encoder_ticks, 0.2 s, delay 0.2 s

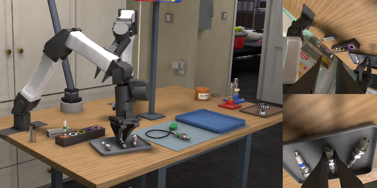R joints 18 34 83 55 97 43, 451 -164 17, 17 -8 -98, 42 91 0, 18. L joints 53 -4 103 42 63 3, 212 -34 188, -3 -72 -69, 86 33 -39, 33. Camera 1371 -1184 514, -62 75 -23, 77 64 4
2253,2433,2996,2675,3155,2533,18,2649,1999,3222,2528,2760,2078,33

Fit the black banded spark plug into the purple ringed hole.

2253,2424,2992,2687,3156,2532,14,2649,1999,3222,2528,2760,2078,33
